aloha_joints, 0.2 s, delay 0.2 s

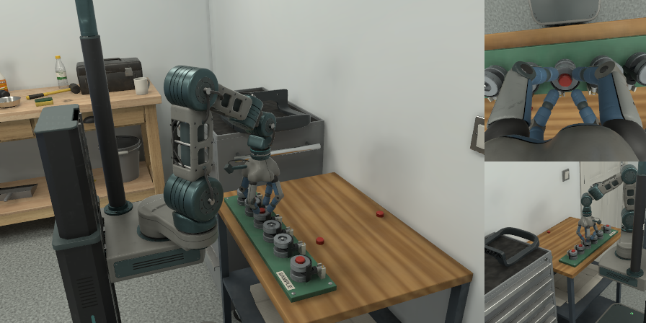R joints 66 -97 -3 132 0 52 -10, 357 -14 89, 0 0 -100, 76 65 0, 38, tips 0 -28 157, 29 0 157, 0 28 157, -29 0 157. Torso joints 504. Base. Camera -38 -1086 714, 28 88 -39, 95 -31 -3
[1.153, -1.694, -0.057, 2.295, -0.001, 0.903, -0.167, 0.23, 0.000, -0.028, 0.157, 0.029, 0.000, 0.157, 0.000, 0.028, 0.157, -0.029, 0.000, 0.157, 0.504, 0.000, 0.000, 0.000]

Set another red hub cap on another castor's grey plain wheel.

[1.170, -1.536, -0.020, 2.175, -0.001, 0.988, -0.341, 0.22, 0.000, -0.028, 0.157, 0.027, 0.000, 0.157, 0.000, 0.027, 0.158, -0.028, 0.000, 0.157, 0.504, 0.000, 0.000, 0.000]
